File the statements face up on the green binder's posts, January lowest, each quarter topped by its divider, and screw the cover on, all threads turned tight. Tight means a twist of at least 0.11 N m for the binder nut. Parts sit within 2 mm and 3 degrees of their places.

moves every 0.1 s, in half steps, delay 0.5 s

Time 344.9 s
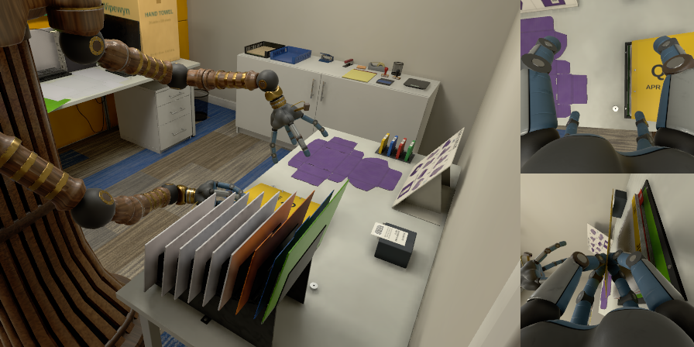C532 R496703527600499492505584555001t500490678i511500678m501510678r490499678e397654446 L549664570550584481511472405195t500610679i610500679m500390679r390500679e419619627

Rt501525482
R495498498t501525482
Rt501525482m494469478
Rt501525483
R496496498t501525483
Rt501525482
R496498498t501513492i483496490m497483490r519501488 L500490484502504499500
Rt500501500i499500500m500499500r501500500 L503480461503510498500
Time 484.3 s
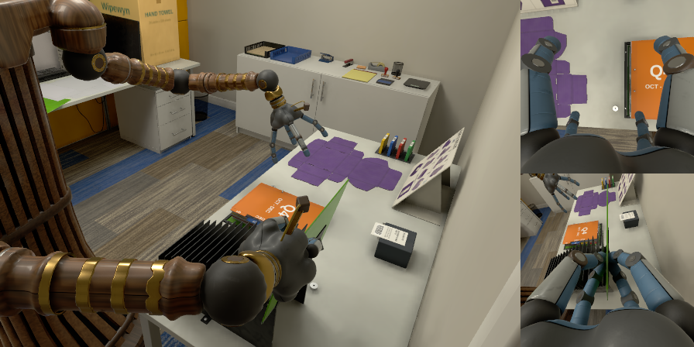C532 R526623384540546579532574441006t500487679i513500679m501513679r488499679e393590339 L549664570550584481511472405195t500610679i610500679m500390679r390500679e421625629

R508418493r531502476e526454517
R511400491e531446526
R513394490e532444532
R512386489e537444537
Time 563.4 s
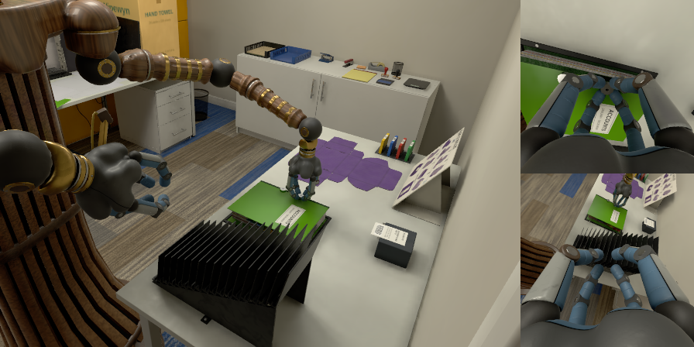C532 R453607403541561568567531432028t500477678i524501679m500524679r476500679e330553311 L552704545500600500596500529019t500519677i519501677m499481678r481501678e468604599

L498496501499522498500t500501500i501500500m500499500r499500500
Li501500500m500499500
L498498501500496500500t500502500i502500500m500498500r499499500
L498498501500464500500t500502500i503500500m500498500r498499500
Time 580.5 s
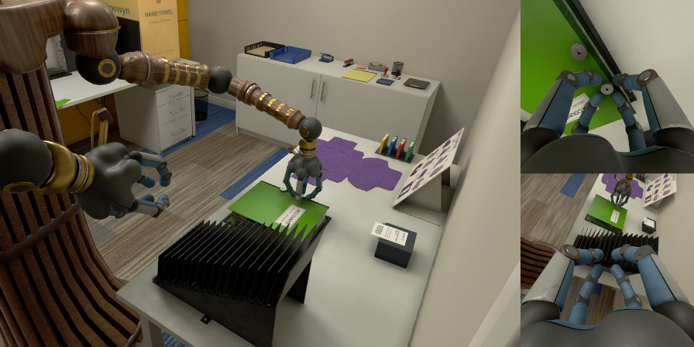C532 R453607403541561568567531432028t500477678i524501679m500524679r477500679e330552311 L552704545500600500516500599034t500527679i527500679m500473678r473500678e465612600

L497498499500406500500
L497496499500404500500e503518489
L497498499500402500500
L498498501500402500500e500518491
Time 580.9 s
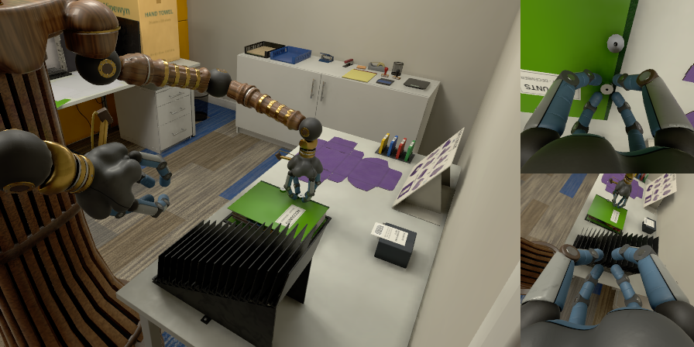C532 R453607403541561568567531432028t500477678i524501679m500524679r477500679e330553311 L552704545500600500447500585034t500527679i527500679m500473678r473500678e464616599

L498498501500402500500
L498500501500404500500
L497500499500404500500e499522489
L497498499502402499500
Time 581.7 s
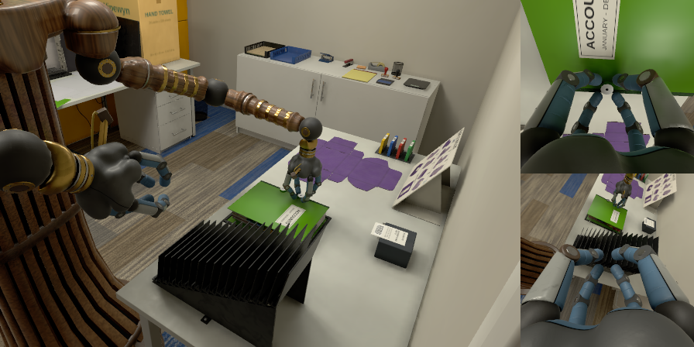C532 R453607403541561568567531432028t500477678i524501679m500524679r477500679e330553311 L552704545499600499411499455034t500527679i527500679m500473678r473500678e462624597

L498500501502402499500
L498498501502404499500t500496500i496500500m500503500r503500500e497522486
L497498499499404498500t500495500i495500500m500504500r504500500
L498498501500410500500t500495500i495500500m500504500r504500500e497522483
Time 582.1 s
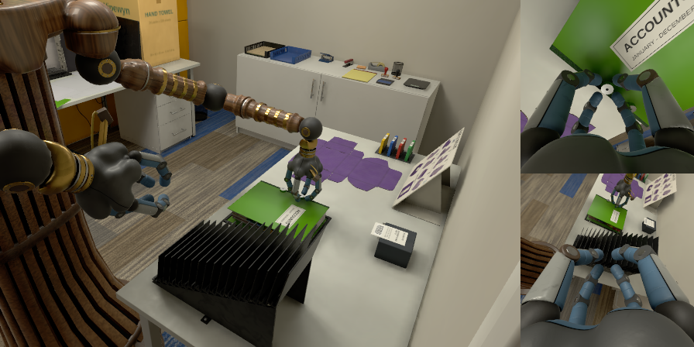C532 R453607403541561568567531432028t500477678i524501679m500524679r477500679e330553311 L552704544499600500465499406034t500527679i527500679m500473678r473500678e461630595

L497500499500442500500t500495500i495500500m500505500r505500500
Lt500495500i495500500m500504500r505500500
L497498499502498499500t500500499i495500500m500505500r505500500
Lt500498499i497500499m500503499r502501499
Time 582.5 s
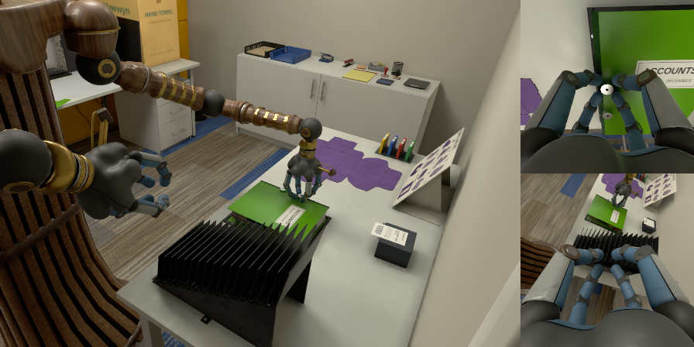C532 R453607403541561568567531432028t500477678i524501679m500524679r477500679e330553311 L552704545500600499538499407029t500524679i525500679m500475679r475500679e459635593

Lt500494497i492500495m500507496r507500496
Lt500490496i487500492m500511493r512500493
L497498499500506500500t500490495i486500492m500512493r513500493
L497498499500542500500i487500493
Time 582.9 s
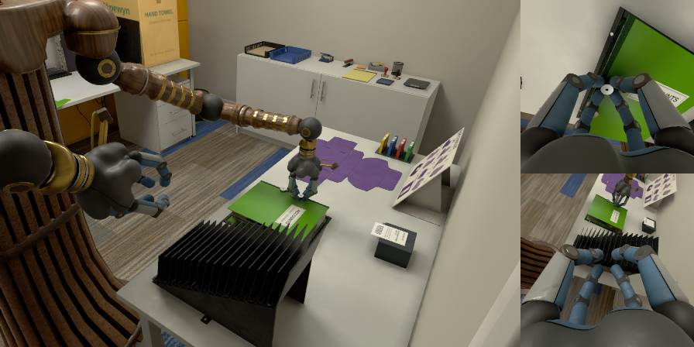C532 R453607403541561568567531432028t500477678i524501679m500524679r476500679e330553311 L552704545500600500560500420022t500521679i521500680m500479679r479500680e458637592

L497498499500578500500e509476508
L498496501500594500500
L498496501500598500500t500492496i487502493e512470509
L498496501500598500500
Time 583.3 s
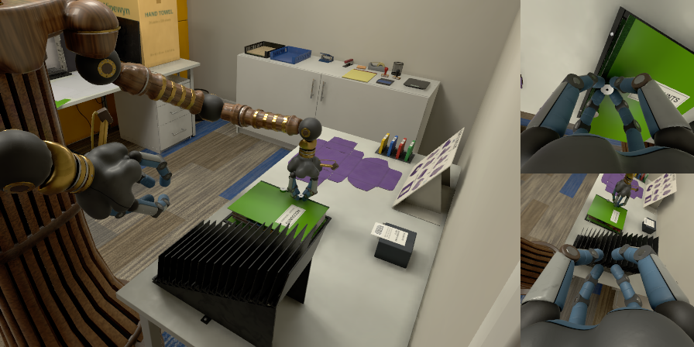C532 R453607403541561568567531432028t500477678i524501679m500524679r477500679e330553311 L552704545500600500559500419020t500519679i520500679m500480678r480500679e458637592

L498496501498598501500i488503493m502512494r512497494e513470506
L498496501498598501500
L498496501500598500500e511476503
L498496501500598500500e511472503
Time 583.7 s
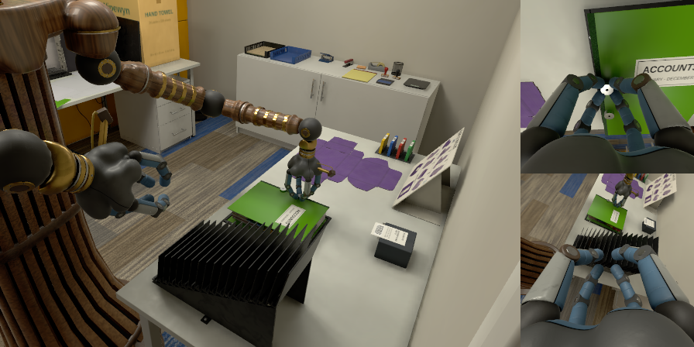C532 R453607403541561568567531432028t500477678i524501679m500524679r477500679e330553311 L552704544500600500497500400019t500519678i519499678m499480678r481501678e460632594

L498496501500598500500i488503494m503511494r512496494
L498496501500598500500e512476500
L499496498500598500500e515466503
L499496498500598500500e515462503
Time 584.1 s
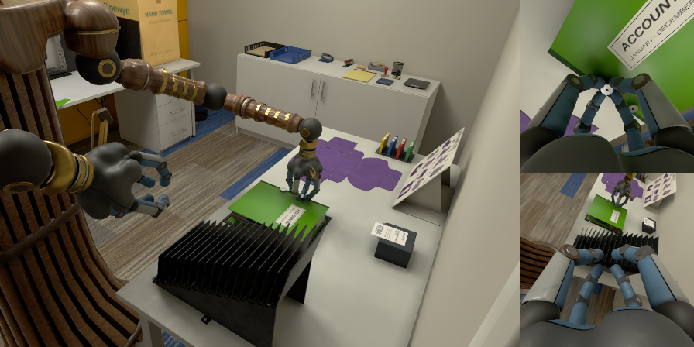C532 R453607403541561568567531432028t500477678i524501679m500524679r477500679e330553311 L552704545500600500429500429019t500519678i519499678m499480678r481501678e461626596

L498496501500596500500
L498496501498594501500e510480497
L497496499498594501500r511500494
L497496499500594500500e510482497
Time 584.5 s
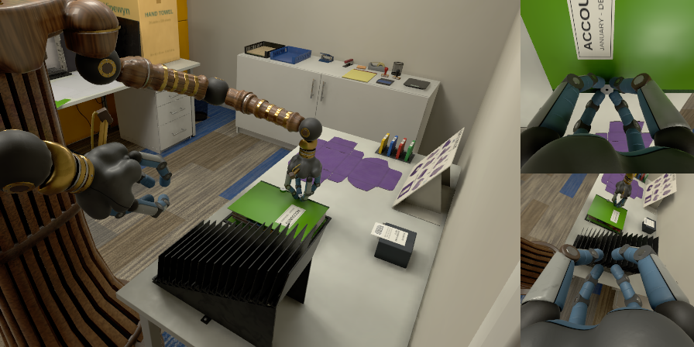C532 R453607403541561568567531432028t500477678i524501679m500524679r477500679e330553311 L552704545500600500400500496019t500519678i519500678m500480678r481499678e463620598

L497496499500594500500
L497496499500594500500e510486494
L497496499500592500500
L497496499500592500500e507484496
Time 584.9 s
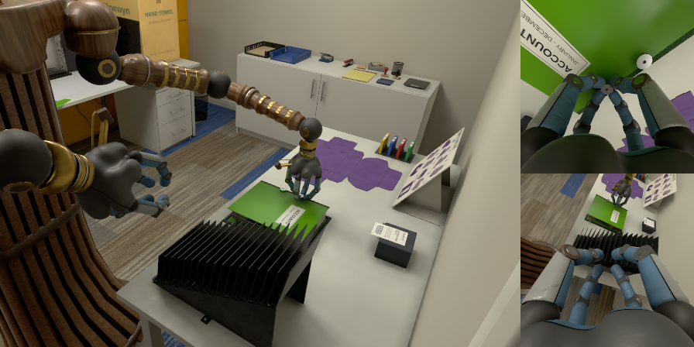C532 R453607403541561568567531432028t500477678i524501679m500524679r477500679e330552311 L552704545499600500423500564019t500519678i519500678m501480678r481499678e465615599

L497496499499594498500
L497496499499594498500e508484498
L497496499500594500500
L497496499500594500500
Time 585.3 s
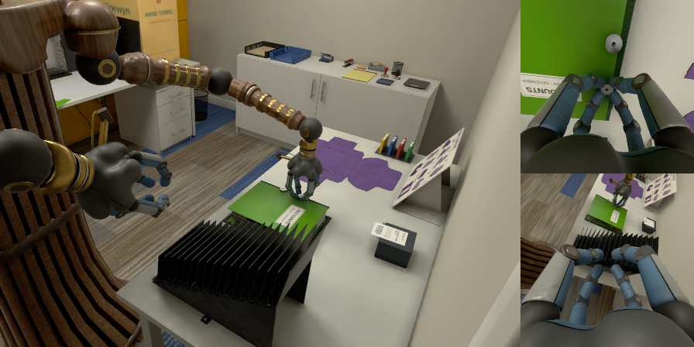C532 R453607403541561568567531432028t500477678i524501679m500524679r477500679e330553311 L552704545499600500483499599019t500519678i519500678m501481678r481499678e466612599

L497496499500594500500e508490493
L497496499500594500500
L497496499500594500500
L497496499500592500500e505488497
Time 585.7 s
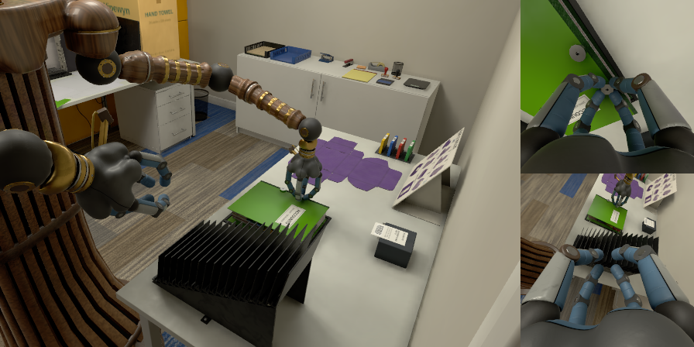C532 R453607403541561568567531432028t500477678i524501679m500524679r476500679e330553311 L552704545500600500552500585019t500519678i519501678m501481678r481499678e467608600

L497496499500592500500
L497496499500594500500e508488493
L498496501500576500500t500495498i493500497m501506498r506500497e511480491
L498496501500540500500t500499500i499500500m500501500r501500500
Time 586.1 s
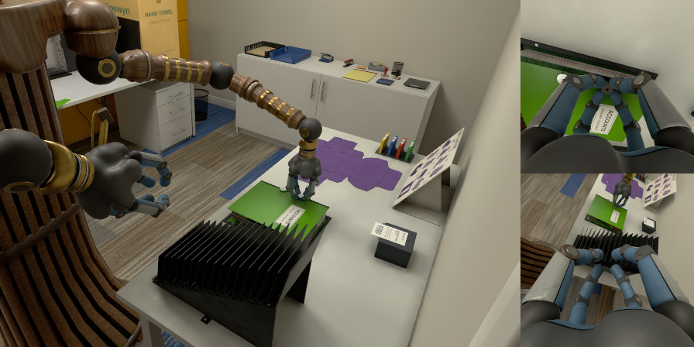C532 R453607403541561568567531432028t500477678i524501679m500524679r477500679e330552311 L552704545500600500595500530019t500519679i519501678m501481678r481499678e467606599

Lt500501500i501500500m500499500r499500500
Lt500502499i501501499m500499499r499500499
L497498499499482498500t500502499i502500499m500498499r498500499
L497498499499446498500t500502500i503500500m500497500r498500500e502504496
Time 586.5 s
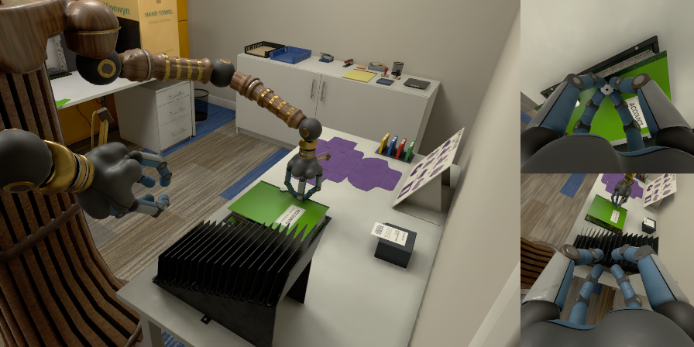C532 R453607403541561568567531432028t500477678i524501679m500524679r477500679e330552311 L552704545500600500594500465019t500519679i519500678m501480678r481499678e468602599

L497498499500416500500t500505500i506500500m500494500r494500500
L497498499500406500500m500495501r495500501e499530494
L497498499500406500500t500504501e490556494
L498498501500408500500t500502501m499499501
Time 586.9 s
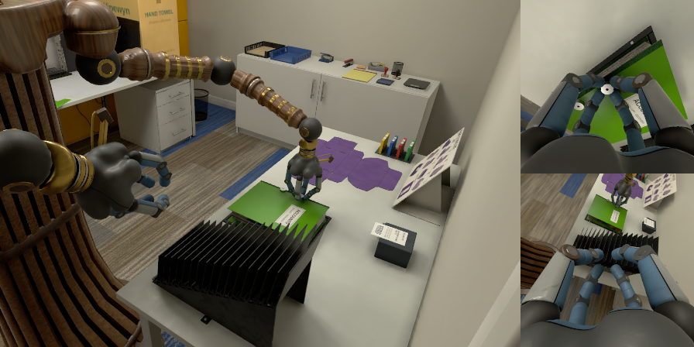C532 R453607403541561568567531432028t500477678i524501679m500524679r477500679e330553311 L552704545500600500594500465023t500521678i521501678m501479678r479499678e468602600

L498500501500408500500t500501500
L498498501500406500500i500499501r499501500
L497498499500406500500e502514492
L498498501502408499500
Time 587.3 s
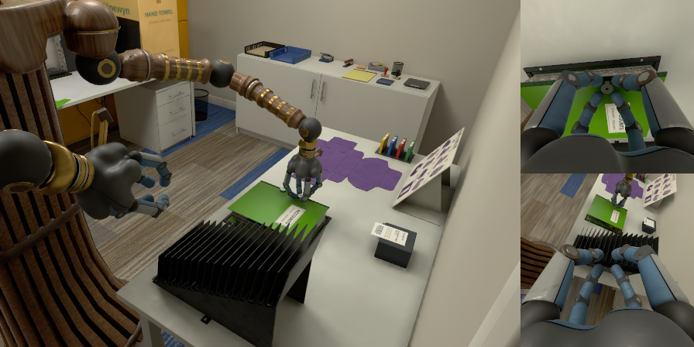C532 R453607403541561568567531432028t500477678i524501679m500524679r477500679e330553311 L552704544500600500595500531033t500526679i526501678m501473678r474499679e466608600

L498498501500408500500
L497498499500406500500e503518489
L497498499500404500500
L499498498500402500500e501516490
